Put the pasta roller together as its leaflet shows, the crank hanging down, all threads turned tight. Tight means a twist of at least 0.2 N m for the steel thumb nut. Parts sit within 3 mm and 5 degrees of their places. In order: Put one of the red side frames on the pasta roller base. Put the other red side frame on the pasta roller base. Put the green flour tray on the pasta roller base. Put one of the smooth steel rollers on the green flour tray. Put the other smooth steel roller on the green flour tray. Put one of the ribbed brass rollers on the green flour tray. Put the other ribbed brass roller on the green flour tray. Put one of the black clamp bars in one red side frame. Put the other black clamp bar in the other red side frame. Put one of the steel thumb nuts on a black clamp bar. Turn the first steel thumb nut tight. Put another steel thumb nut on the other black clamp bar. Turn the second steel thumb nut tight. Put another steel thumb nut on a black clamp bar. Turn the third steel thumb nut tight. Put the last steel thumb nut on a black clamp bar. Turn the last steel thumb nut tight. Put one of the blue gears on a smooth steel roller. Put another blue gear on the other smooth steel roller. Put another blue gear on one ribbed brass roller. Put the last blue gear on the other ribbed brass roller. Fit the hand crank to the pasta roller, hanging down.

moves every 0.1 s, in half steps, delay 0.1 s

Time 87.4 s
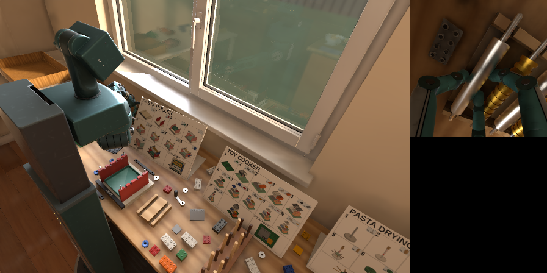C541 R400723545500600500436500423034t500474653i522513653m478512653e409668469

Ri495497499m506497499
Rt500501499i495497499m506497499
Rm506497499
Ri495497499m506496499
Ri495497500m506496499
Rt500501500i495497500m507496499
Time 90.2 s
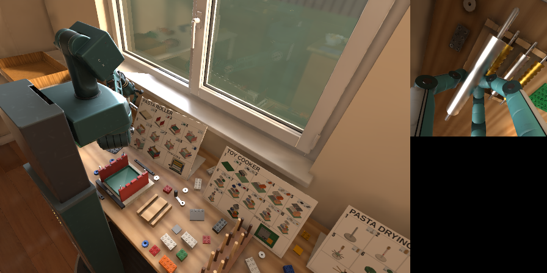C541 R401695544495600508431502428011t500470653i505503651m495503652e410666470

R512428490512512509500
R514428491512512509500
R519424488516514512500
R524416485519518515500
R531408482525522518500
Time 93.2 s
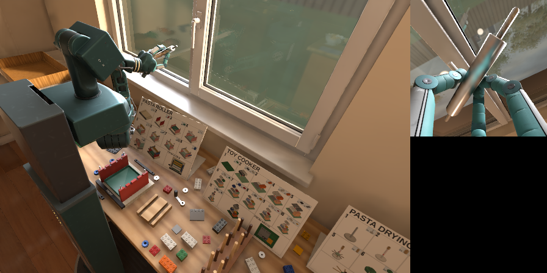C541 R461597513554474580441420514011t500470653i505503651m495503651e418664473

B498500498
B494500491
B487500482
B480500473
B473501467
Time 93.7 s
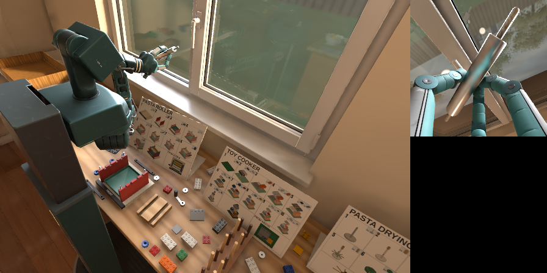C541 R465598509558474577442420517011t500470653i505503651m495503651e420664470

R499496496 B467501460
B461501453
R498498498 B457501445
B453502437
B450503429
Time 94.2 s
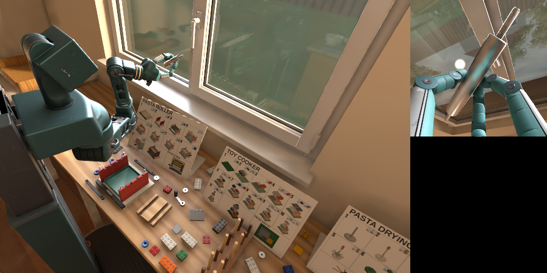C541 R474597483572474565446420528011t500470653i505503651m495503651e423664453

R498498498 B447503425
R498498498 B446503424
B445503422
B444504420
B445504420
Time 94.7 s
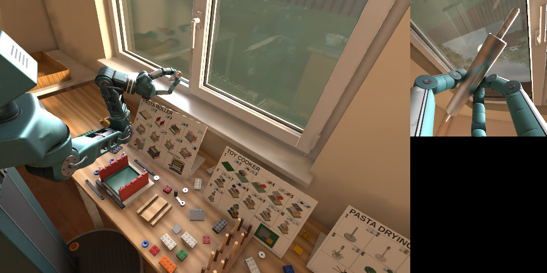C541 R479597448586474544455420541011t500470653i505503651m495503651e423664434

B447504424
B450503429
B454503434
B458503438
B462502446
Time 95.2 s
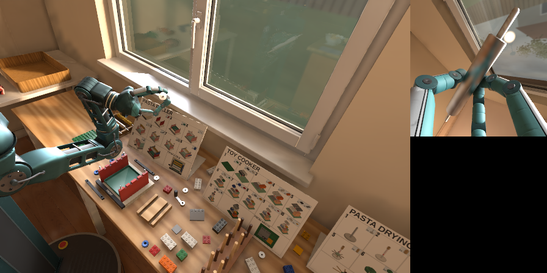C541 R473597406595474515470420553011t500470653i505503650m495503651e415664409

B467502455
R500498502 B474501464
R502500502 B481501473
R503500503 B487501483
B494501491
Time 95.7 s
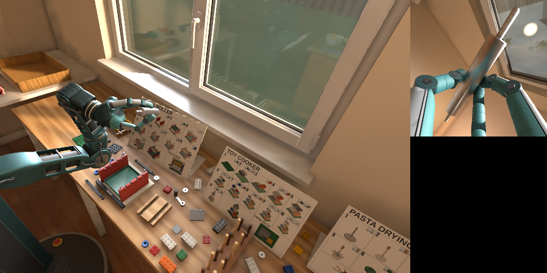C541 R466597388597474501478420556011t500470653i505503650m495503651e409664400

R502500502 B494501497
B484501497
B469501497
B456500501
B447500503
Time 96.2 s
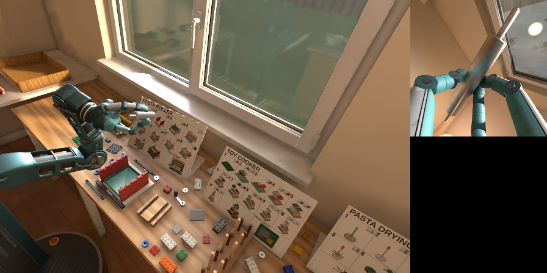C541 R459598386597475499480420557011t500470653i505503650m495503651e398664400

B442500502
B441500501
B444500501
B452499501
B463499502
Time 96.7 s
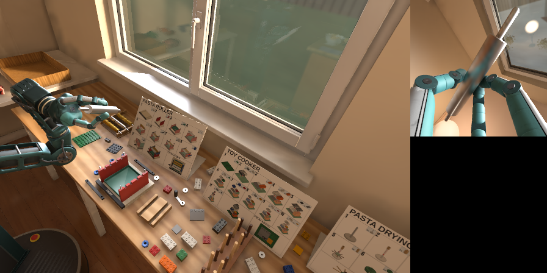C541 R430597389597474498480420557011t500470653i505503650m495503651e373664403

B475499501
hold
hold
hold
hold
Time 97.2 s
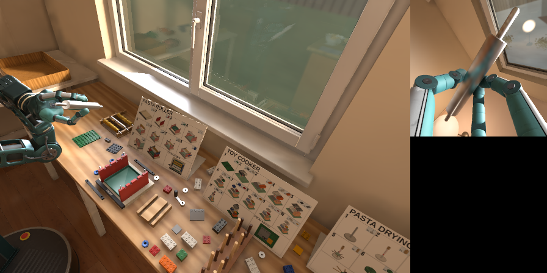C541 R418597391597474499479420557011t500470653i505503650m495503651e362664405

hold
hold
hold
hold
hold
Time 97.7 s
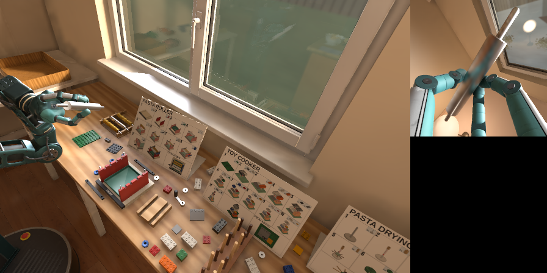C541 R419597390597474498480420557011t500470653i505503650m495503651e362664404

hold
R498504502506506499500 B500500500
R501510504515516499500
R505522507525526499500
R506532511531534497500
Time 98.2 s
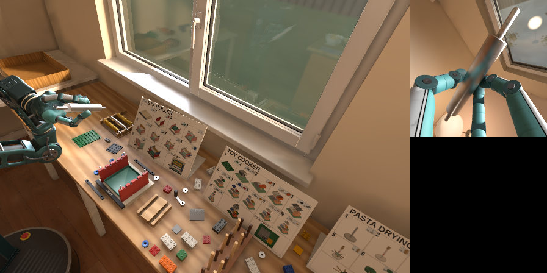C541 R419599391596474489484416552011t500470653i505503650m495503651e359666406

R507532516535540489500
R514526520535540481500
R523522524538534478500
R533522526540528476500
R541530528544522479500
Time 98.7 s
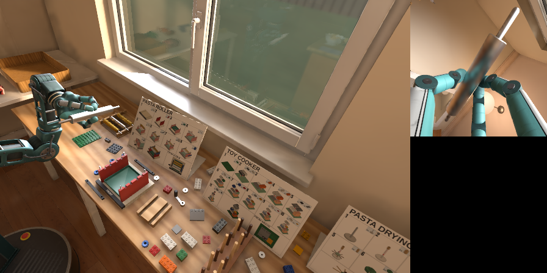C541 R422606394584473452487406530011t500470653i505503650m495503651e356667408

R547542527549518480500
R552556524557516484500
R553570520562514489500
R545584518564516498500
R536592514565520504500
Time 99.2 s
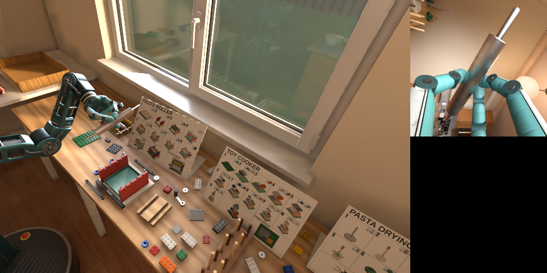C541 R436623401568495426473405482011t500471653i505503650m495503651e362657408

R524598511564524508500
R514600509563528512500
R502600509560532515500
R492598507557536519500
R483594502554538522500
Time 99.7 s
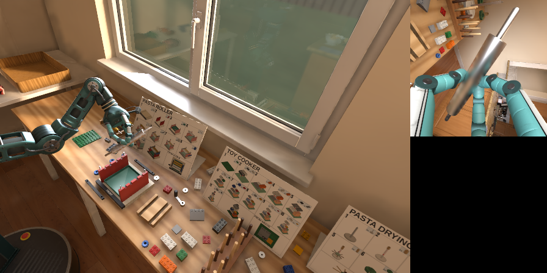C541 R440652405544545422471425441011t500471653i505503650m495503651e369651403

R478588499550540523500
R472584496546544524500
R469582491544546524500
R468582489540544523500
R466580486536544522500
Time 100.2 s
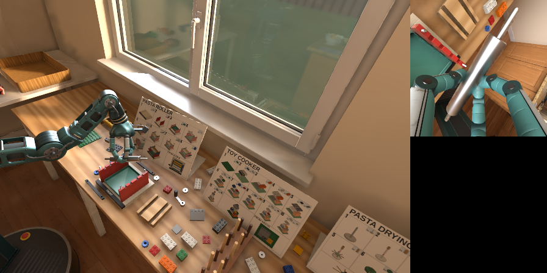C541 R432677404501581441458447427011t500470653i505503650m495503651e376655393

R467574484530540521500
R473564484525532518500
R484548490518522510500
R495534497512514503500
R500518500506508499500
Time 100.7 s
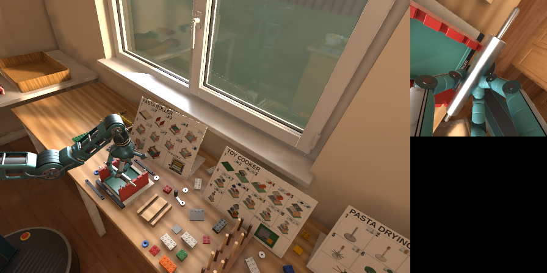C541 R424694402474590464444456430011t500470653i505503650m495503651e377665384

hold
hold
hold
R486498507
R472498516
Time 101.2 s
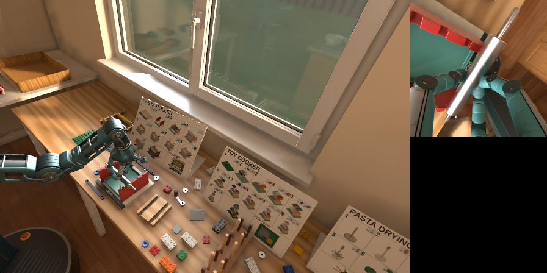C541 R423697402473591467442458431011t500470653i505503650m495503651e376667383

R465500521
R467502519498500498500
R477510511
R491514504
R498510502
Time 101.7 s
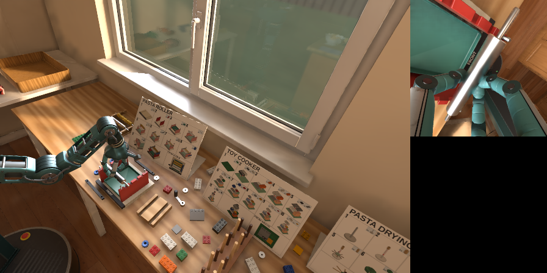C541 R417699406474591467441458431011t500470653i505503650m495503651e372672385

R500502500
hold
hold
R500500500
R500504500
R500506500
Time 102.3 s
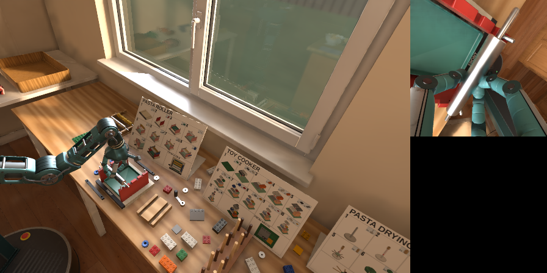C541 R417700406474591467441458431011t500470653i505503650m495503651e371673385

R500508500
R500508500
R500508500
R500508500
R500508500
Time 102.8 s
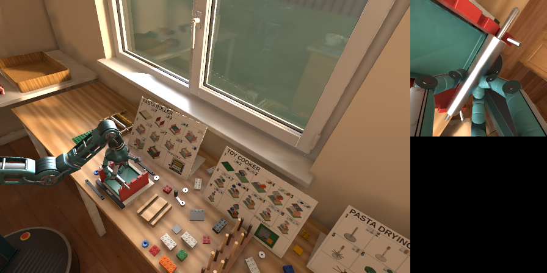C541 R417703406474591467441458431011t500470653i505503650m495503651e370674385

R500508500
R500508500
R500506500
hold
hold
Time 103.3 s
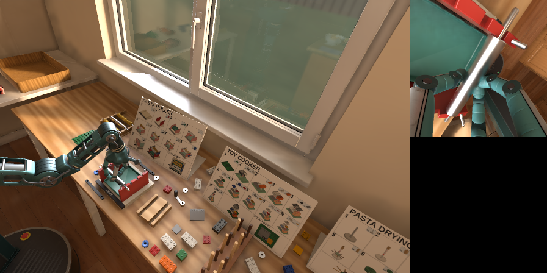C541 R417705406474591467441458431011t500471653i505503650m495503651e370675384

R500502502t500531484i472484475m529483473
Rt500518492i491495490m510494489
Rt500503498i514508500m486508499
Rt500497499i523513502m477513501
Rt500497500i525515504m474515503
Rt500496500m480511502
Rt500498501i506503501m493504501
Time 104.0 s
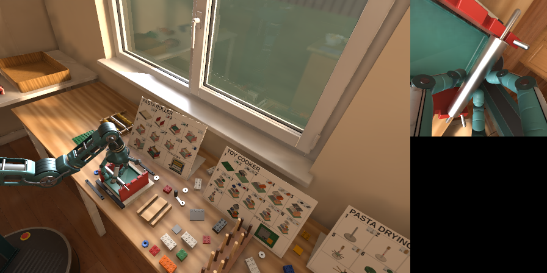C541 R417705406474591467441458431046t500468652i527515652m473515652e370675384

R500500498m501500500
Ri498499500
R502498500t500501500
R503494503
R503492505
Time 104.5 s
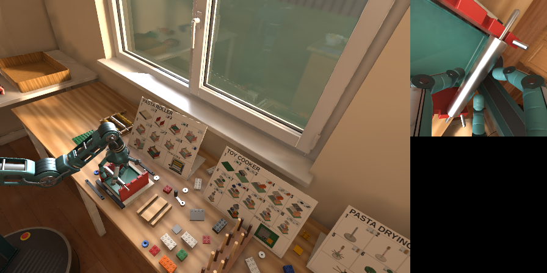C541 R417705406474591467441458431050t500467653i529517652m471517652e370675384

R505488507
R506480510
R510468512498496500500
R513460513496488499500
R516460510489472494500
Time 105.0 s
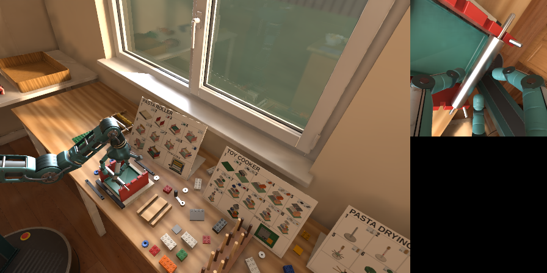C541 R418700408474590466442457430050t500467653i529517652m471517652e372670386

R521466505478450487500
R528470502473432482500
R536472502470426477500
R543474501469422475500
R545474500469420473500
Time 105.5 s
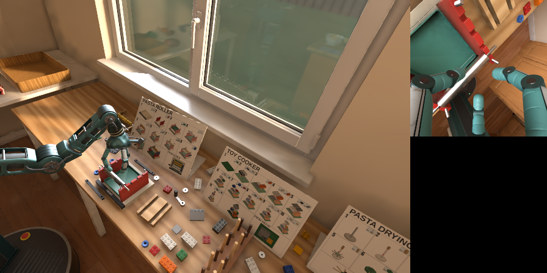C541 R428690409514581443478447418049t500467653i529517652m471517652e368668395

R544470495468422470500
R541468493466422470500
R537468490463422471500
R534468485461422473500
R529472480458424476500
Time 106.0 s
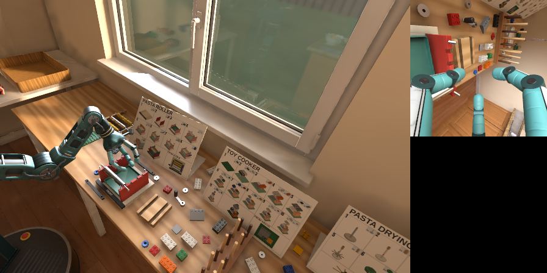C541 R440682408568555452513426434049t500467653i529517652m471517652e362679392

R526476477455424480500
R524482475455424482500
R520490474458426487500
R518496475461432489500
R515502481467440493500
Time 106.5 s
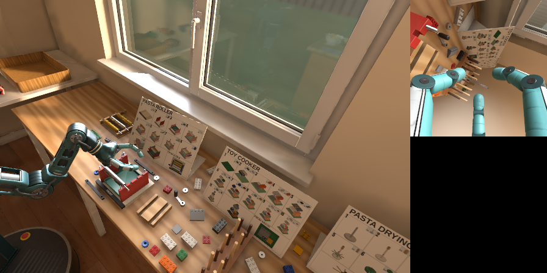C541 R447676403596529497528405484049t500467653i529517652m471517652e359691379

R509504486475452494500
R504504491484468497500
R501502496490482498500
hold
hold
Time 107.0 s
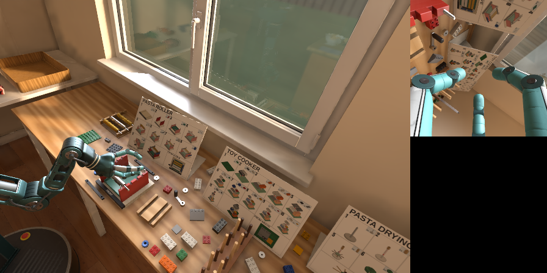C541 R449676401592527528524404514049t500467653i529517652m471517652e360694370

hold
B500500502
B502500509
B504500519
B505500529
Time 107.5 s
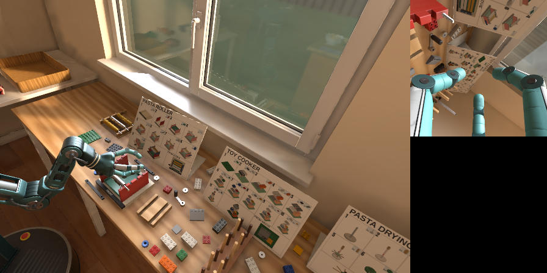C541 R449676405591527531523404515049t500467653i529517652m471517652e360694372

R502502502 B507500538
R499500504 B508500546
R500500502500498500500 B510501554
R500500502 B511501562
B513501567
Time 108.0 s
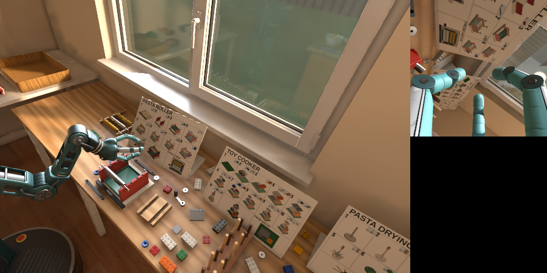C541 R442676430585527546520404518049t500467653i529517652m471517652e360694382

B513501572
B514501575
B514501579
B515501580
B515501581
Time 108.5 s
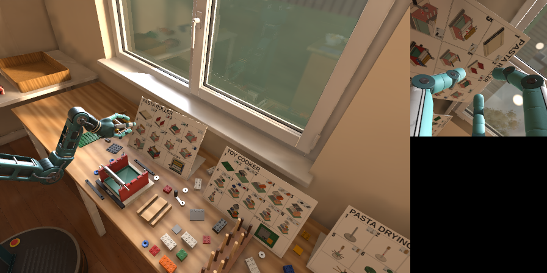C541 R421676471569527568514404523049t500467653i529517652m471517652e356694401

B515501580
B514501578
R498500500 B514501576
B513501571
B512501565
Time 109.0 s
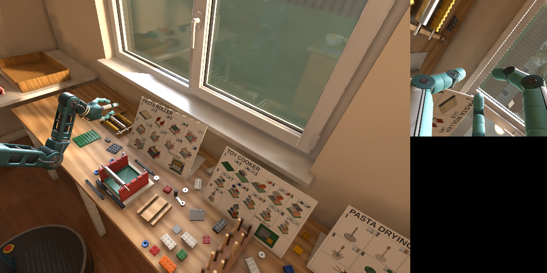C541 R385676508544527586506404527049t500467653i529517652m471517652e344694423

B511501559
B510501552
R502498498 B508501544
B506501535
B505500526
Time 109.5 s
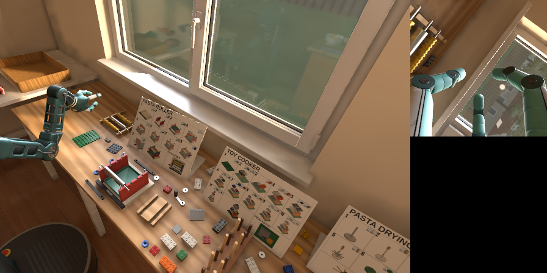C541 R359676523527527592501404528049t500467653i529517652m471517652e335694432

B503500516
R502500498 B501500507
hold
hold
hold
